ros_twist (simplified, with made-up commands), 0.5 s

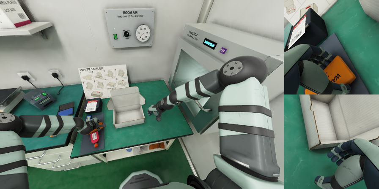R 469 -150 913, -13 -11 -99, 78 60 -17, 44, tips 13 11 104, 17 68 105, 3 68 105, -11 69 102. L 519 253 810, 2 -9 -100, -97 -25 0, 53, tips 13 -5 105, 18 -71 105, 3 -71 105, -11 -71 102. Base. Camera 135 -13 1492, 69 -12 -72, -17 -99 0

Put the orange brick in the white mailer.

right_twist: {linear: {x: 0.000, y: 0.000, z: 0.000}, angular: {x: 0.00, y: 0.00, z: 0.00}}
right_gripper: {position: 0.044}
right_thumb: {thumb_x: 0.000, thumb_y: 0.000, thumb_z: 0.000}
right_index: {index_x: 0.000, index_y: 0.000, index_z: 0.000}
right_middle: {middle_x: 0.000, middle_y: 0.000, middle_z: 0.000}
right_ring: {ring_x: 0.000, ring_y: 0.000, ring_z: 0.000}
left_twist: {linear: {x: -0.005, y: -0.003, z: 0.032}, angular: {x: 0.00, y: 0.00, z: 0.00}}
left_gripper: {position: 0.039}
left_thumb: {thumb_x: 0.000, thumb_y: 0.000, thumb_z: 0.000}
left_index: {index_x: 0.000, index_y: 0.000, index_z: 0.000}
left_middle: {middle_x: 0.000, middle_y: 0.000, middle_z: 0.000}
left_ring: {ring_x: 0.000, ring_y: 0.000, ring_z: 0.000}
cmd_vel: {linear: {x: 0.000, y: 0.000}, angular: {z: 0.000}}
